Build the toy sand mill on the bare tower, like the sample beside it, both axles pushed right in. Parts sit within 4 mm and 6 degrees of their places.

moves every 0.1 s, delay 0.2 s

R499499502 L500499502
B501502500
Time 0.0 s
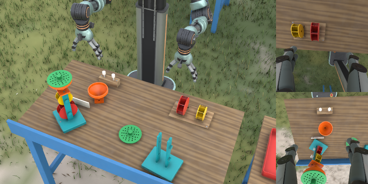C546 R434762573500600500592500461126t500425646i512574647m488574647e449727648 L552789560500600500408500540126t500575645i512426647m488426647e583750631

B504508499
B509516498
L501500499 B513524498
L502501497 B517531497
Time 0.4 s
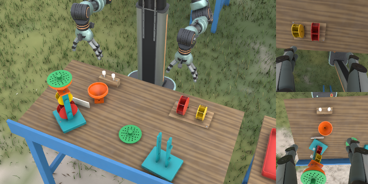C546 R434762571500600500592500460126t500425646i512574647m488574647e451727645 L553788558500600500408500540126t500575645i512426647m488426647e585750628

B521539497
B525546496
B528551495
R502499501 B531556494
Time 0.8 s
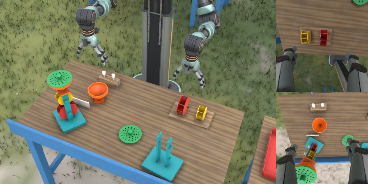C546 R444762558500600500591500460126t500425646i512574647m488574647e460727632 L563789543500600500409500541126t500575645i512426647m488426647e594750614

B532558495
B534563495
B535564494
B536565493
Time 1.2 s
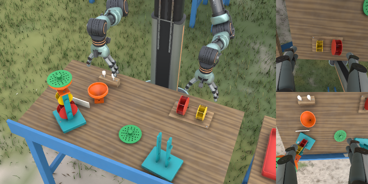C546 R459762537500600500591500458126t500425646i512574647m488574647e476727612 L577789521500600500409500542126t500575645i512426647m488426647e610750591

B536565494
B534563494
B534561494
B531557494
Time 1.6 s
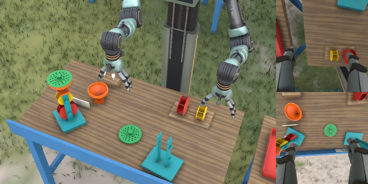C546 R475763513500600500590500456126t500425646i512574647m488574647e493727588 L593789495500600500410500544126t500575645i512426647m488426647e626750565

B530554495
B526548496
B523542497
B519535497
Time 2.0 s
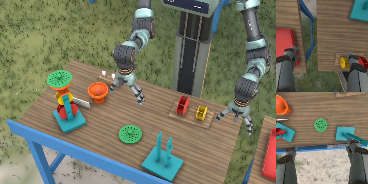C546 R488762494500600500589500455126t500425646i512574647m488574647e507727568 L605789474500600500411500545126t500575645i512426647m488426647e640750543

B515528497
B511521498
B507513499
hold
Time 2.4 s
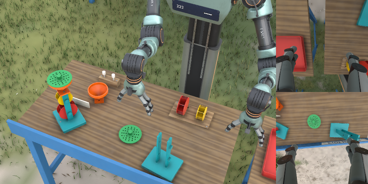C546 R495763483500600500589500454126t500425646i512574647m488574647e515727557 L612789462500600501411500546126t500575645i512426647m488426647e647750531

hold
hold
hold
hold
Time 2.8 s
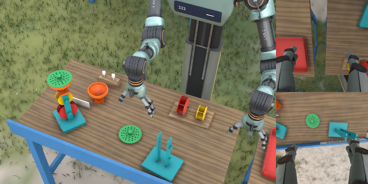C546 R495762482500600500589500454126t500425646i512574647m488574647e516727556 L613789461500600500411500546126t500575645i512426647m488426647e648750530

hold
hold
hold
hold
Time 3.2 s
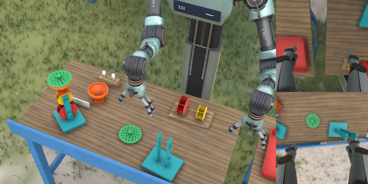C546 R495763482500600500589500454126t500425646i512574647m488574647e516727556 L613789461500600500411500546126t500575645i512426647m488426647e648750530

hold
R499499503t500501500i500499500m500499500 L499499503t500499500i500501500m500501500
R495502505499501501500t500509500i500491500m500491500 L496499508499502501500t500497501i500502501m500502501
R488506509499502501500t500512500i500488500m500488500 L492499516498504502500t500487504i500510503m500510503
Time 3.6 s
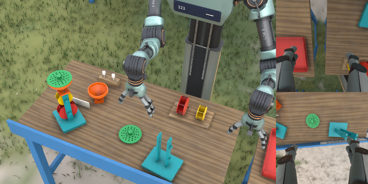C546 R495762482500600500589500454126t500425646i512573647m488573647e516727556 L613789461500600500411500546126t500575645i512426647m488426647e648750530

R477512517498503502500t500511500i500489500m500489500 L485499530497508504500t500496501i500503501m500503501
R467517523497505503500t500508499i500490499m500490499 L478499542496511505500t500487504i500510503m500510503
R461521527496506504500t500507500i500489500m500489500 L475500548495512506500t500504497i500499498m500499498
R460521528495506504500t500506500i500489500m500489500 L475501548494513506500t500497501i500503501m500503501
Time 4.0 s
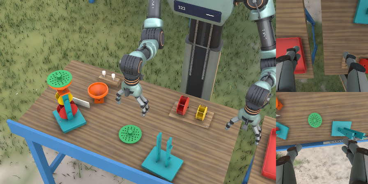C546 R487767487497600497587501450105t500438646i512560647m488560647e513734561 L607789471495600497416498555117t500567648i512432649m488432649e651754538

R461522528496506504500t500506500i500488500m500488500 L479505543494515507500t500507497i500496498m500496498
R464522530496506505500t500507500i500489500m500489500 L482509536494516508500t500504498i500497498m500497498
R473521534496506505500t500508500i500489500m500489500 L485512530494516508500i500497498m500497498
R483520541496506505500t500508500i500488500m500488500 L486514527494516508500
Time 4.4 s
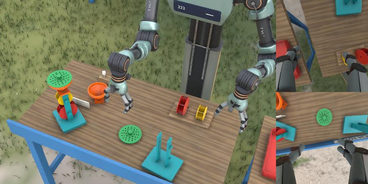C546 R471776499491599492582503443083t500446646i512546647m488546647e508745572 L598791489484598490430496571119t500569647i512432648m488432648e655758554

R491519546496506504500t500509500i500488500m500488500 L487514527494516508500
R497518550496506504500t500509500i500488500m500488500 L488514527493516508500
R499518552496507505500t500509500i500489500m500489500 L488515527493517508500
R500518552496507505500t500510500i500495500m500495500 L487515526493517508500
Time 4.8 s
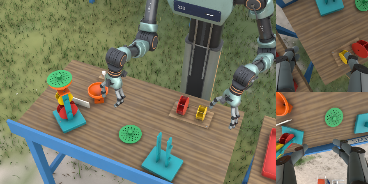C546 R466785516484598487577504436060t500456646i512533647m488533647e510757590 L592797499470595486448496585122t500570646i512431647m488431647e658758569

R500519551496506504500t500512500i500496500m500496500 L487515526493517509500
R500519550496506504500t500512500i500498500m500498500 L487514526493516509500
R499519552496507505500t500503499i500495499m500495499 L487515526493516508500
R499518551496507505500t500510497i500489497m500489497 L487514525493516508500
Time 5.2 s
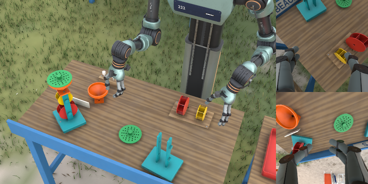C546 R466792537476596483570505429041t500469646i512526647m488526647e514764614 L587804510456589486471500596122t500570646i512431647m488431647e660756582

R499518550496506504500t500504499i500498499m500498499 L488515526494517508500
R500518550496506504500t500510498i500495499m500495499 L488515526494517508500
R500518551496506504500t500499501i500505501m500505501 L487515525493517508500
R500518551496506505500i500505501m500505501 L487514525493516508500
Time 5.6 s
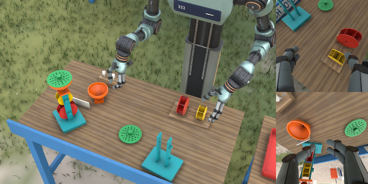C546 R466800558468593480563505422027t500476644i512520645m488520645e515763641 L581810521443582490493507600122t500570646i512431647m488431647e658754592

R500518550496506505500 L487514525493516508500
R500518550496507504500t500498501 L488515525493517508500
R499518550496507504500 L487515524493517508500
R499519550496506505500 L487515524493517508500
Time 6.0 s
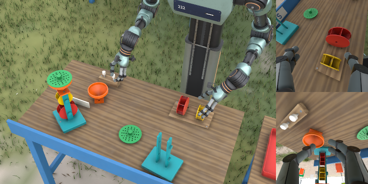C546 R466808579460589478555504417034t500474645i512525646m488525646e513752667 L576816531433574497515518597122t500570646i512431647m488431647e654753599

R500519549496506505500 L487515524494516508500
R500517545496506504500 L489514522494515507500
R500512534497504503500 L491510516495512505500
R500507522498503502500 L494506510497508503500
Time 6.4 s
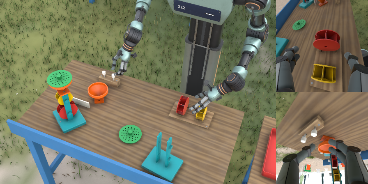C546 R466815599453585476547502412034t500474646i512525646m488525646e510737684 L570822541426566506534529590122t500570646i512431647m488431647e649754602

R500503510 L497503504499504502500
R500501503 L500501501
hold
hold
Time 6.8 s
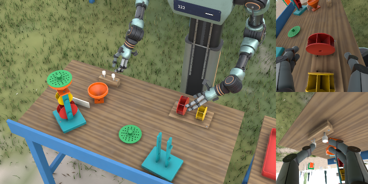C546 R465817605451584476545501411034t500474646i512525646m488525646e510733688 L569824544424564510539533586122t500570646i512431647m488431647e647754602

hold
hold
R500502497t500502499i500499500m500499500 L499502498t500494500i500505500m500505500
R500504495t500509498i500495499m500495499 L497506497
R499508493t500503499i500499500m500499500 L492510496i500505500m500505500
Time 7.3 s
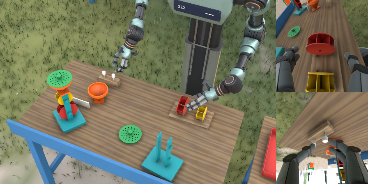C546 R465818604451584476545501411034t500474645i512525646m488525646e510733687 L569824544424564510539533586120t500569646i512432647m488432647e647755602

R498511492499500500500t500509498i500493499m500493499 L489513497500499499500t500498501i500502501m500502501
R496512493t500501500i500499500m500499500 L487513499t500490502i500508502m500508502
R495511496t500497501i500500501m500500501 L485513501t500501500i500502500m500502500
R494510497 L485513502t500494501i500507501m500507501
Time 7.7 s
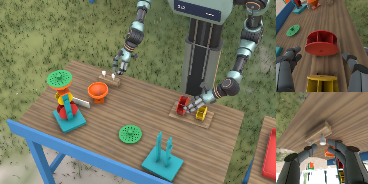C546 R464822601451584476545500411022t500482644i512520646m488520646e513738684 L564829543424565509539532586108t500563647i512437647m488437647e641757601

R495509497i500502501m500502501 L486512501t500505499i500496499m500496499
R496507498 L490509501t500503499i500497499m500497499
R498504498 L494505500i500496499m500496499
hold
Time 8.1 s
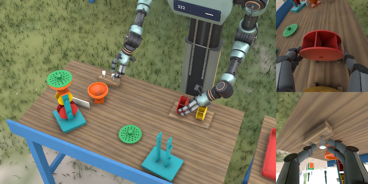C546 R462826600451584475545500411029t500477645i512522647m488522647e513740681 L559834544424565509539532586107t500563647i512439647m488439647e635758600

L500500501
hold
L500500500
hold
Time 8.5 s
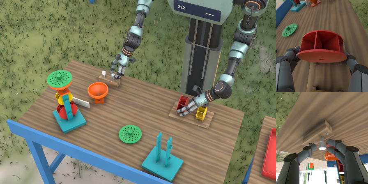C546 R462826600451584475545500411029t500477645i512522647m488522647e513741681 L558834544424565509539532586109t500564646i512438647m488438647e634758600

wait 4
Rt500504501i500495500m500495500 Lt500494500i500504500m500504500
hold
Rt500505500i500495500m500495500 Li500504500m500504500
Rt500506500i500495500m500495500 Li500504500m500504500
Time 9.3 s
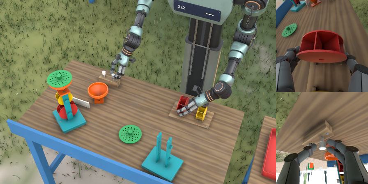C546 R462826600451584475545500411024t500479646i512519647m488519647e513741681 L558835544424565509539532586103t500560646i512440647m488440647e634758600

Rt500506500i500495500m500495500 Li500504500m500504500
Rt500505500i500495500m500495500 Lt500499500i500504500m500504500
Rt500501500i500497500m500497500 Lt500498500i500504500m500504500
Rt500505497i500496498m500496498 Lt500497500i500504500m500504500
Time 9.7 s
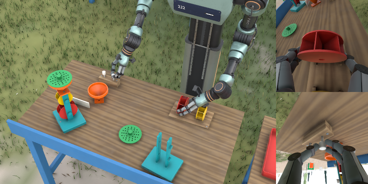C546 R462826600451584475545500411014t500484646i512515647m488515647e513741681 L558835544424565509539532586096t500558646i512445647m488445647e634758600

R500499500t500511496i500493497m500493497 Lt500497500i500504500m500504500
Rt500515494i500490496m500490496 Lt500501500i500499500m500504500
Li500499500m500504500
R501499499i500490496m500490496 Lm500505500
Lt500496500i500502500m500501500
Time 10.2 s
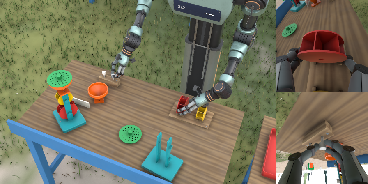C546 R462826600451584475545500411012t500486645i512514647m488514647e513740681 L558834544424565509539532586092t500557646i512446647m488449647e634758600

Lt500490500i500506500m500504500
Lt500484500i500510500m500508500
Lt500485500i500511500m500510500
Lt500487500i500512500m500513500
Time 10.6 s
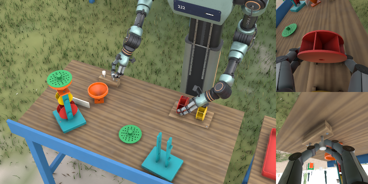C546 R462826600451584476545500411011t500486645i512514646m488514647e513741681 L558835544424565509539532586089t500554646i512447647m488450647e634758600

Lm500515499
Lt500489500i500509500m500516499
Li500507500
R500497500 L501497500
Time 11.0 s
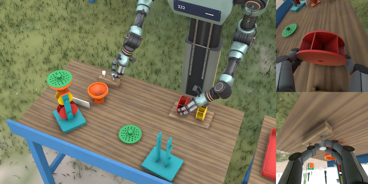C546 R462826600451584475545500411011t500486645i512514646m488514647e513741681 L558834544424565509539532586080t500549645i512453646m488451646e634758600

R501492500 L501493500
R501484500 L501485499
R500475500 L500477499
R501469496500500499500 L499470495
